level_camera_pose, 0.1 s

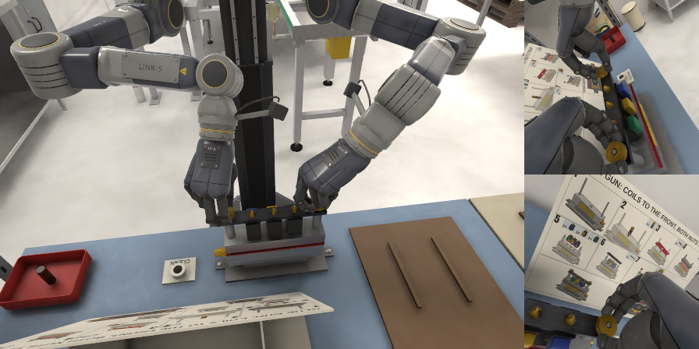R -87 454 382, 1 100 0, -21 0 -98, 18, tips 15 29 124, 24 63 125, 6 62 125, -10 43 56, -22 41 51. L 84 453 400, 0 100 0, 96 0 27, 19, tips 16 -28 124, 24 -61 125, 6 -62 125, -10 -42 56, -22 -42 51. Base. Camera 1483, -3 69 72, 100 4 0
R478614345501600500479500402018t500500500i500500500m500500500r500500500l500500500 L521613350500600500596500527019t500500500i500500500m500500500r500500500l500500500 B500500500

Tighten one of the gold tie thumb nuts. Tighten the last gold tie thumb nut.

R478614345500600501438500422003t504525491i498488496m499489495 L521614350500600500598500481003t502477492i498513496m500512495
